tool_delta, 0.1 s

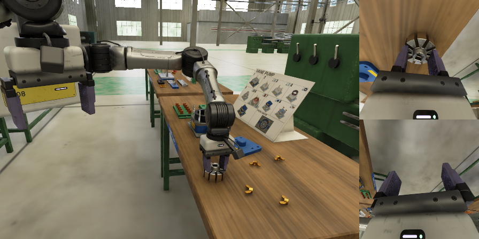R -203 125 349, 0 100 0, -72 0 -70, 94. L 124 394 619, 0 100 0, -97 0 -26, 46. Camera 1256, 1 36 93, 100 -2 0

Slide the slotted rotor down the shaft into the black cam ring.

R500500500500500500500 L500500500500500500460
